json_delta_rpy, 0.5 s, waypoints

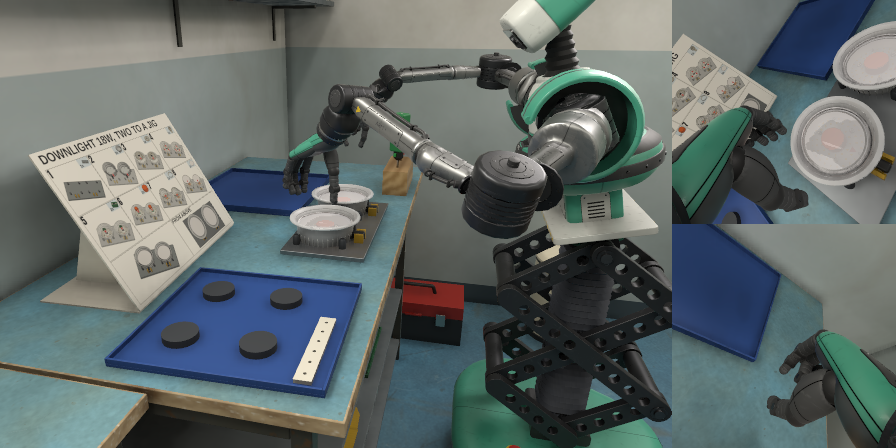R 595 -336 902, 1 -1 -100, 98 -18 1, 18, tips 15 23 124, 15 70 126, 6 44 75, -10 40 66, -21 39 59. L 552 221 918, -1 0 -100, -87 50 0, 77, tips 15 -1 125, 21 -93 126, 4 -93 126, -12 -93 122, -28 -94 107. Base. Camera 279 1169 1229, 22 -91 -36, -97 -24 0

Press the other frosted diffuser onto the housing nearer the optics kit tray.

{"right": {"position": {"x": -0.1, "y": 0.1, "z": 0.1}, "thumb": {"thumb_x": 0.1, "thumb_y": 0.0, "thumb_z": 0.0}, "index": {"index_x": 0.5, "index_y": -0.3, "index_z": -0.1}, "middle": {"middle_x": 0.0, "middle_y": 0.1, "middle_z": 0.2}, "ring": {"ring_x": -0.1, "ring_y": 0.1, "ring_z": -0.3}, "little": {"little_x": 0.4, "little_y": -0.1, "little_z": 0.4}}, "left": {"position": {"x": -14.5, "y": 64.5, "z": 51.7}, "rotation": {"roll": 0.0, "pitch": 0.2, "yaw": 0.0}, "grip": 0.99, "thumb": {"thumb_x": 0.0, "thumb_y": 14.0, "thumb_z": -2.0}, "index": {"index_x": 0.0, "index_y": -12.0, "index_z": -2.0}, "middle": {"middle_x": 0.0, "middle_y": -13.0, "middle_z": -1.0}, "ring": {"ring_x": 0.0, "ring_y": -14.3, "ring_z": 0.1}, "little": {"little_x": 0.0, "little_y": -9.9, "little_z": -4.5}}}
